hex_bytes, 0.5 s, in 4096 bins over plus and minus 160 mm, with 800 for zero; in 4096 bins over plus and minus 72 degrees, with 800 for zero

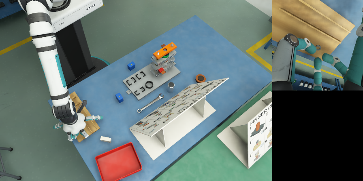R -275 996 337, 0 100 0, 21 0 -98, 20, tips 0 -18 132, 112 -37 129, 11 15 132, -10 14 132, -112 -36 130. Base. Camera 1025, 0 87 49, 100 0 0

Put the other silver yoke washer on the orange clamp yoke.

8077FB8C5800800800DEF800800800800800800800800800800800800800800800800800800
